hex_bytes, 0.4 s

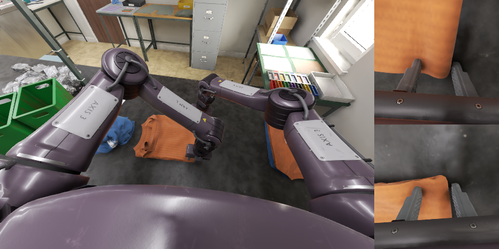R 58 624 442, -16 99 1, 98 16 -10, 44. L 36 624 206, -16 99 2, 98 16 -10, 45. Base. Head 6 56. Camera 641, 0 83 55, 100 0 0

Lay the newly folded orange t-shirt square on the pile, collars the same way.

7FE7E37FA800800800AB280C7E47FA800800800ABE800800800800800
